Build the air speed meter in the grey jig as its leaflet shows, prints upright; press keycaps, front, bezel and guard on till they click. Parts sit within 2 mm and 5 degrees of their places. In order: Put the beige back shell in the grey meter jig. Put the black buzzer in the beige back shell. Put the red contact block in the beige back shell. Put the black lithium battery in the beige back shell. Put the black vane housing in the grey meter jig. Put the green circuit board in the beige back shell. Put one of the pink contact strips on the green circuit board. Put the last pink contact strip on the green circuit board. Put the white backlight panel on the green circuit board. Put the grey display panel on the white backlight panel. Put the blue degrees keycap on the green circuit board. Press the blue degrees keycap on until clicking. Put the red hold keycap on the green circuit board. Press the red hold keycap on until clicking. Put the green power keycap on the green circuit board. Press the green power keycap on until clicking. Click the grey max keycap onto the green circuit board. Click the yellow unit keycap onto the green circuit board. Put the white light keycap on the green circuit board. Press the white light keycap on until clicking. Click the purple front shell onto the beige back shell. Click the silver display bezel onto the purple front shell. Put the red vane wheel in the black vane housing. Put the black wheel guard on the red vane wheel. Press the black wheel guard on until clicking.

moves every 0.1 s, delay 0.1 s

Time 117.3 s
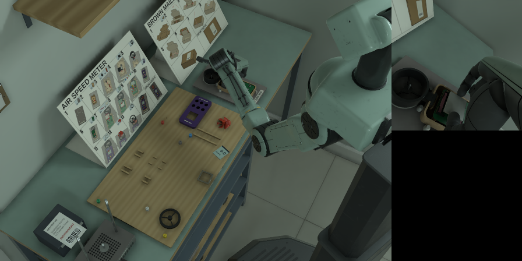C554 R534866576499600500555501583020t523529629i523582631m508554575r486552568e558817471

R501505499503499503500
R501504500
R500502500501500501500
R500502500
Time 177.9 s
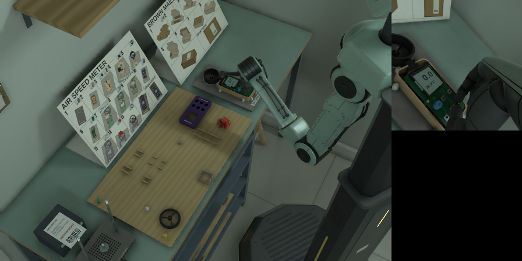C554 R550866568503600498525501597000t522542629i524567631m508552582r486549573e598843480

R500501500
hold
hold
hold
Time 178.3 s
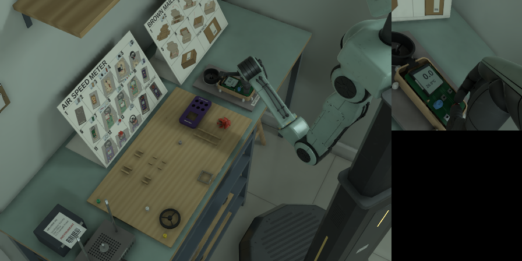C554 R550867568503600497525502597000t522542629i524567631m508552582r486549573e598843480

Rt500501499i500499499
Rt500501500i500499500
Rt500499500i500501500
hold
Rt500498500i500502500
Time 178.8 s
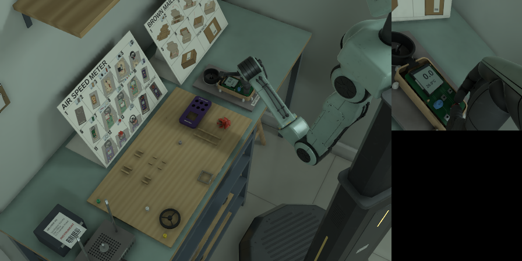C554 R550867568503600497525502597000t522542629i524567631m508552582r486549573e598843480

Rt500496500i499506500m500500503r500499503
Rt500498500r500499504
Rt500500499r500499505
R500499500t500501500m500500503r500500503
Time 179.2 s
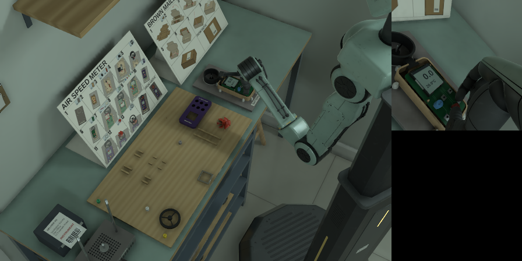C554 R550867568503600497525502597005t522538629i524573631m508552584r487549576e598843480

R501497500r500500502
R503495499i500499499m500500503
R506496496m500500503
R507497495
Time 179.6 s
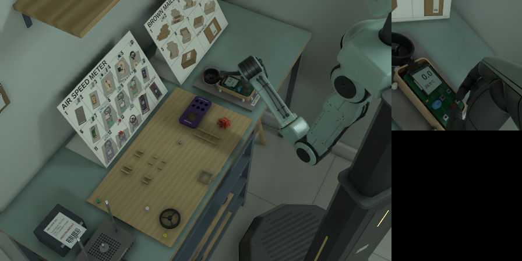C554 R551866567503600497525502597005t522539629i524574631m508552587r487548579e598843480

hold
hold
hold
hold
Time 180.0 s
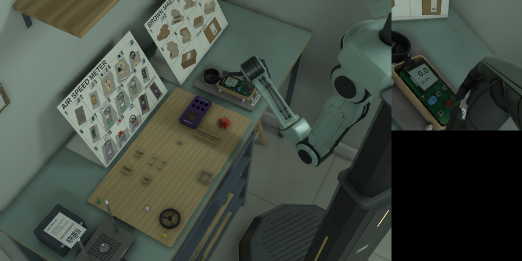C554 R553865566503600497525502597004t522539629i524573630m508552590r487548579e599843479

R500500501i500501500
R500500506501500501500t500496500i499504500
R499500512502500502500t500493500i499508500
R498501515502500502500t500493500
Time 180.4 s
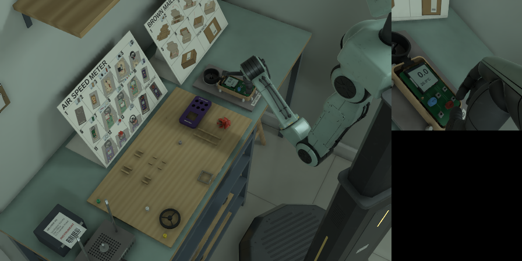C554 R553865567503600498525501597006t522538629i524575630m508552590r487548579e599843479

R498501514501500502500
R500502508
R500504502
R500504499501500500500
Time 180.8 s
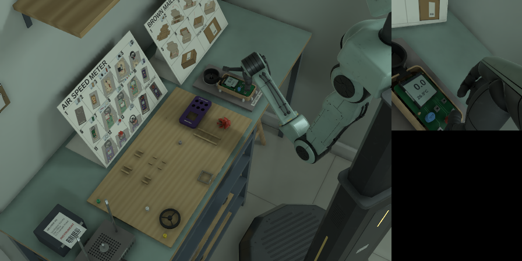C554 R552866573500600499525501597016t522532629i523581630m508552590r487548579e598843481

R500504499
R500506500
R500507500
R500507500t501499501
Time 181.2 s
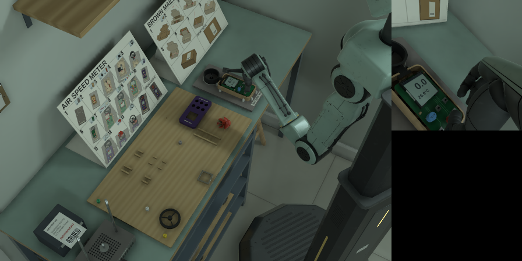C554 R552867573500600500525500597015t522532628i523581630m508552590r487548579e599843481

hold
R501502500t501498502
R501498500t501498503
R500495500
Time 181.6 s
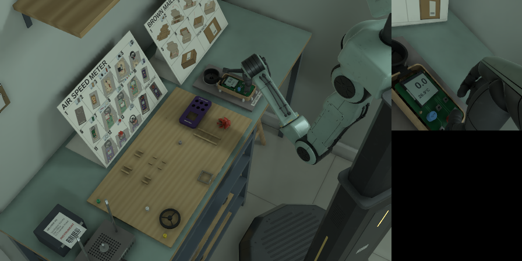C554 R552867573500600500525500597015t522533627i523581630m508552590r487548579e599843481

R500492499t500498502
R500494499t499500500
Rt500501499
Rt500501499
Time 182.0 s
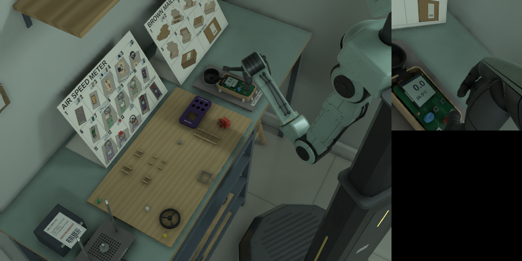C554 R552865573500600500525500597017t522531630i523581630m508552590r487548579e598843481

hold
R500499500
hold
R499499499t500501500i500498500
R493498494500497500500t500505500i501495500
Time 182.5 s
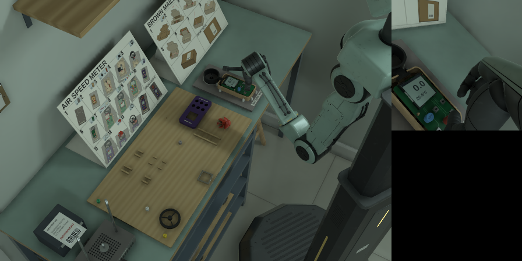C554 R552864573500600500525500597016t522531629i523581630m508552590r487548579e598843481

R485496487500494500500
R476497478500491500500t500501499i500498499
R468499470500487500500t501508496i501492496m500500497r500500498
R461500465500484500500t500499500i500499500m499500500r500500501
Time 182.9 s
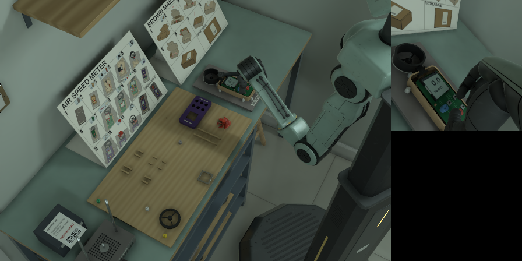C554 R543863565500600500514500599010t522536628i524576630m508552590r487548579e598843480

R457500462500483501500t500501500i500499500r500500501
R456500460499482501500t499497502i499504502
R456500459499482500500
R456500460500482501500
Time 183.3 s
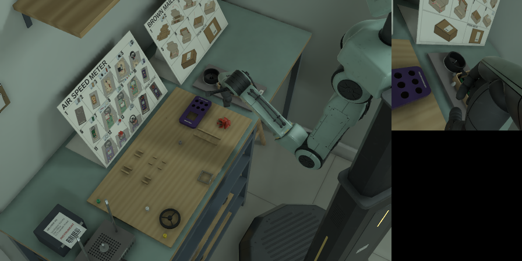C554 R525863548501600501487499599008t522537628i524575630m507552590r487548580e598843476

R456500460499482501500
R456500460499482501500
R455500460499482501500
R455500460499482501500
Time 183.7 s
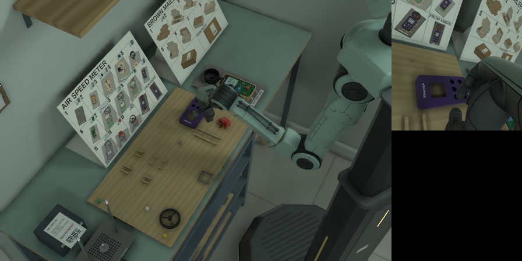C554 R507863532500600501464499593009t522536629i523576630m507552590r487548580e594843475

R455500461499482501500
R455500460499482501500
R456500460499482501500
R456500460499482501500
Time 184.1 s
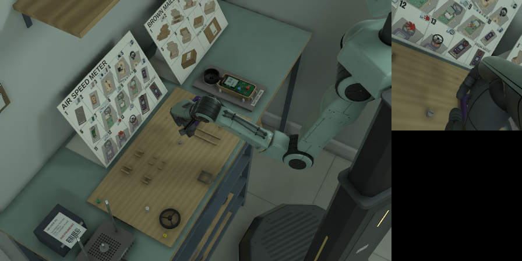C554 R487863515500600501440499580009t522536629i523576630m507552590r487548580e586841474

R455499460500482501500
R455499460500482501500
R456500461499482501500
R455499461499482501500
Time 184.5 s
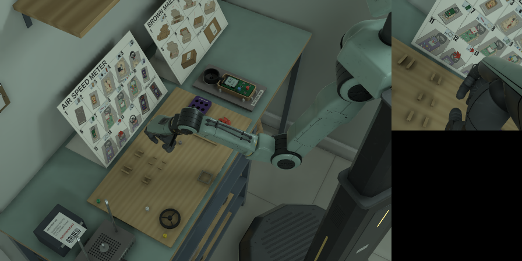C554 R468863497500600502420499561009t522536629i523576630m507552590r487548580e574838472

R455499461499482502500
R455499460499482502500
R455499460499482501500
R455499460499482501500
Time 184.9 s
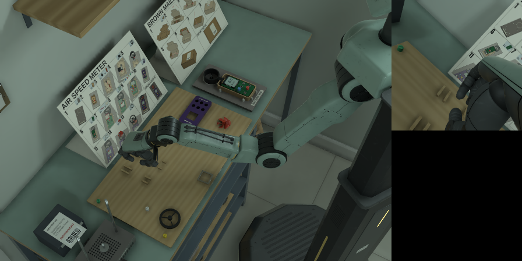C554 R445863477500600501406499533009t522536629i523576630m507552590r487548580e560832470

R456499460499482502500
R457499463499483502500
R459499464499484502500
R465503469499486502500
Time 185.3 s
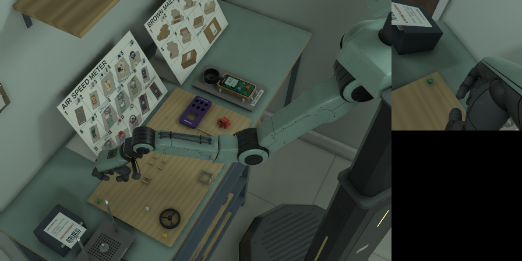C554 R426863459499600500400499507009t522536629i523576630m507552590r487548580e544821466

R471507475500488502500
R479511483500492501500
R488513491499496501500
R496512497
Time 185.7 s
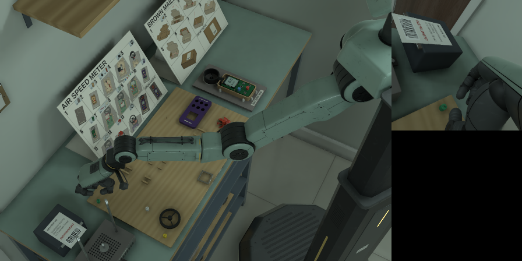C554 R415867449499600501400499491009t522536629i523576630m507552590r487548580e532809463

R499505501
hold
R500500501
hold
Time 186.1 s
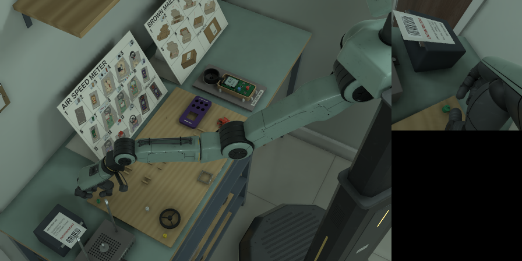C554 R414870449498600500400498491009t522536629i523576630m507552590r487548580e531808463

R500501498500496500500
R501504494500489499500
R501506493500488498500
R500508497
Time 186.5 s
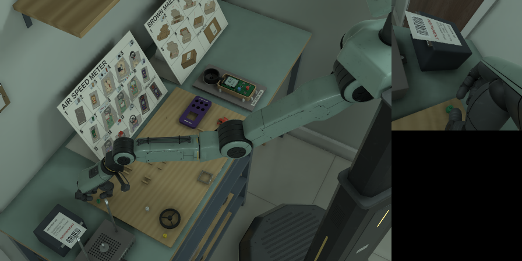C554 R415871447499600500402499480009t522536629i523576630m507552590r487548580e530806463

R500508500500499500500
R501508500
R501505500
R500502500
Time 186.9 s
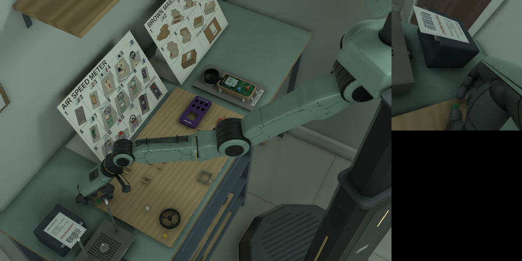C554 R415875446500600500403500478009t522536629i523576630m507552590r487548580e528804463

hold
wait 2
Rt500504500i500497501
Rt500505500i500496501
Ri501495500
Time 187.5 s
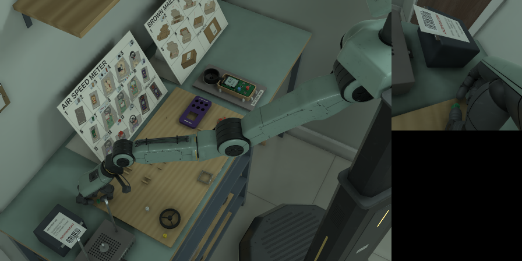C554 R414875446500600500403500478006t522538629i524575631m507552590r487548580e528804463

Ri501494500
Ri501494500
Rt500502500i500494500
Rt500503500i500494500
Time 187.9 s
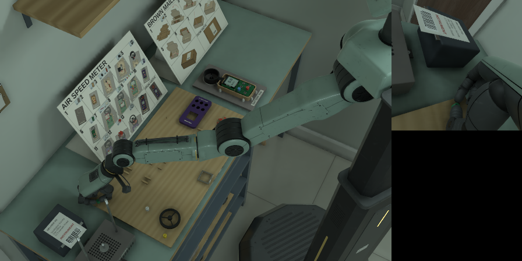C554 R414875446500600500403500478000t522541629i525568631m507552589r487548580e528804463

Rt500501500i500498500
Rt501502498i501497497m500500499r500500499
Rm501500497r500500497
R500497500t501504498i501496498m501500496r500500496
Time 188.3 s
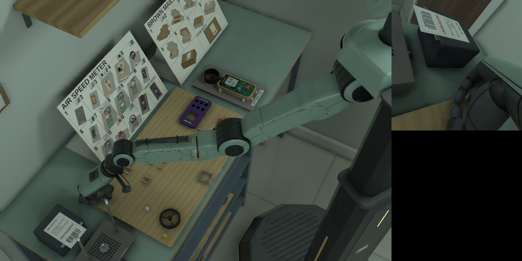C554 R414875446500600500403500478000t522541629i525567631m507552589r487548579e528804463

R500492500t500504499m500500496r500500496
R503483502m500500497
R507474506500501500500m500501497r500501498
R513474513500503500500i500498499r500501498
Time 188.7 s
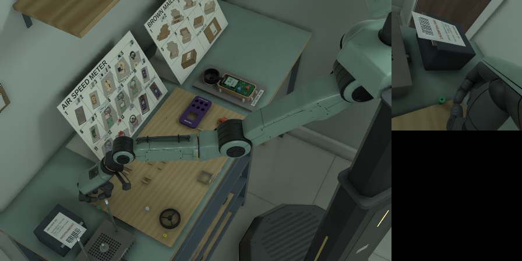C554 R415871447500600500403500478000t522544628i525564630m508552584r487548575e529806464

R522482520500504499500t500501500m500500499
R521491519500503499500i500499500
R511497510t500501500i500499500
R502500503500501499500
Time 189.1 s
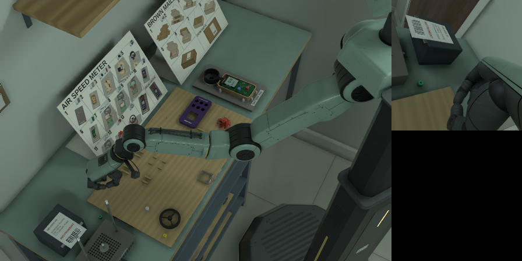C554 R423863454499600500402499482000t522545628i525563630m508553582r487549573e537815466

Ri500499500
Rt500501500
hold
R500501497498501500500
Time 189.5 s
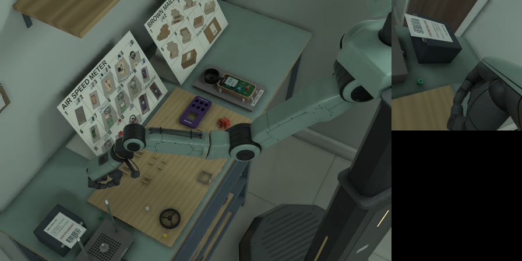C554 R423863454500600500401500483000t522545628i525562630m508552582r487549573e538815467

R497505489493504500500t500498500i500503500m500500502r500500502
R494509481488507499500t500494500i499510500m500501504r500499505
R494510478486508499500t500492500i498512500m500501505r500499506
R494510478486508500500m500500503
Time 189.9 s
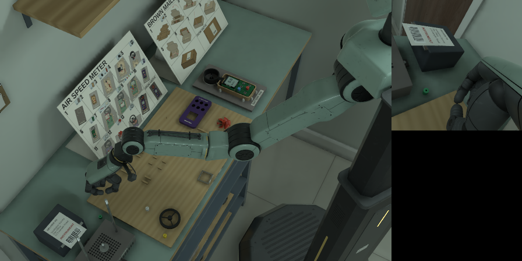C554 R421865448501599487400500490000t522542628i525569630m508553585r487549577e537815466

R495510478486508500500i499504500m500500502
R495510477486508500500m500500502
R495511477486508500500
R495509480487507500500
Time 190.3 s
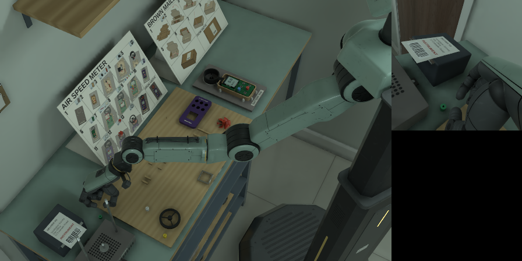C554 R419870437499594466400499503008t522537628i524575630m508553589r487548579e536814465

R497505489493504500500
hold
hold
hold
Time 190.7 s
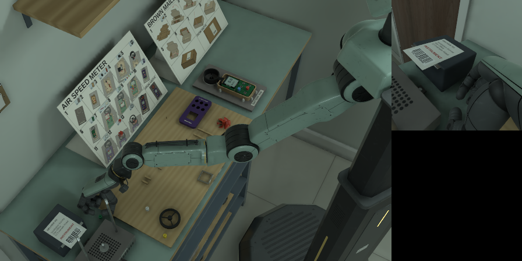C554 R418872432497591458400500508008t522537628i524575630m508553589r487548579e535813464

R500504501
R500509500
R500511500
R500509500
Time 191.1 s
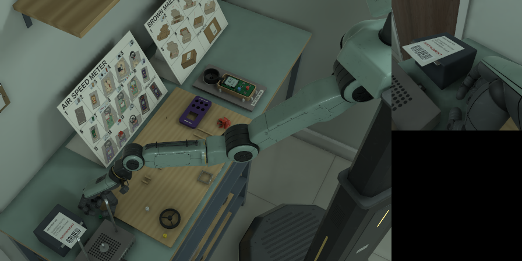C554 R418874432497591458400500508008t522537628i524575630m508553589r487548579e535813464

R500506500
R500504500
R501503500
R501501500
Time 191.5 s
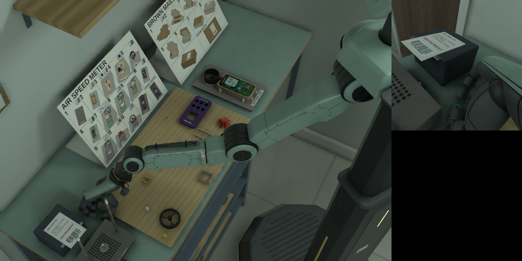C554 R417877432497591458400500508008t522537628i524575630m508553589r487548579e534812464

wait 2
Rt500502500i500499500
Rt500505500i501495500
hold
Ri501495500
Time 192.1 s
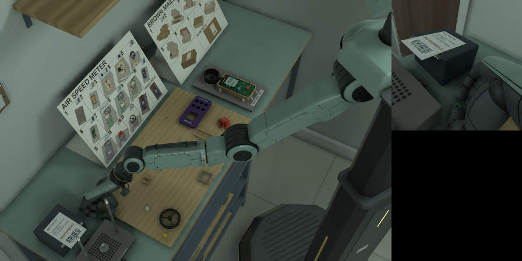C554 R418877432497591458400500508006t522538628i524575630m508553589r487548579e535812464

Rt500502500i500495500
Rt500502500
Rt500503500i500495500
Rt500500499i500499499m500499500
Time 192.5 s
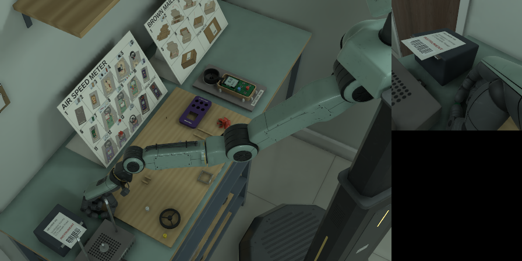C554 R418877432497591458400500508000t522542629i524568631m508553589r487548579e535812464

R500500500t500501498i500498498m500499496r500500497
R500496500t500502498r500500496
R500491500t501504499i501496499m500500496
R500488500m500500496r500500497
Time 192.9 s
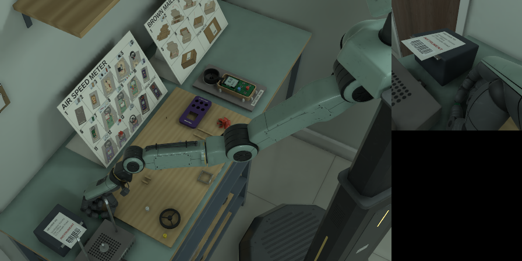C554 R418876432497591458400500508000t522542628i525568630m508552586r487548577e535812464

R501486501m500500496r500500497
R505484507504500500500r500501497
R511484515508501499500
R519486524513501498500t500504498m500501499r500501498
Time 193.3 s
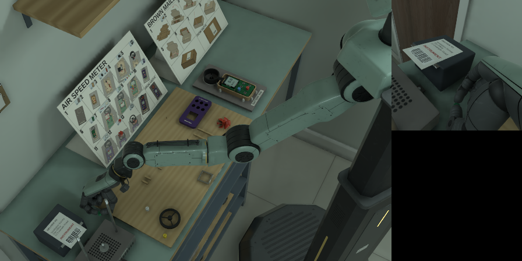C554 R418870434496592460400500508000t522542629i525567631m508552581r487549573e537814464

R525488532519501497500
R529491538522501497500
R530494540523501496500
R531497541524501496500
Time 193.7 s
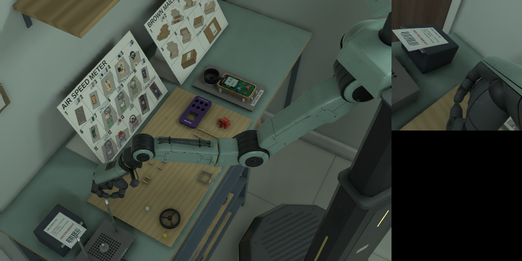C554 R429865448498599485401500511000t522542629i525567631m508553580r487550571e545822464

R531498541525501496500
R531500541525501496500
R531501541525501496500
R532504541525501495500
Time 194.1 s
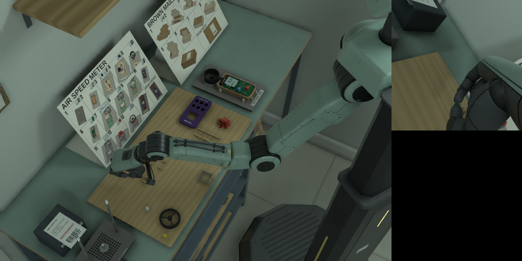C554 R441864466502599516401500513000t522542629i525567631m508553580r487550571e555829464

R531505541525502495500
R531507542525502496500
R531509541524501496500
R527511536521501497500
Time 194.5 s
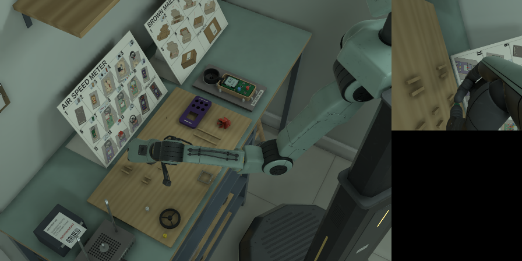C554 R457865488509584554401501516000t522542629i525567631m508553580r487550571e566834464

R522512530518501498500
R515513520513500498500
R508512511508500498500
R504507505
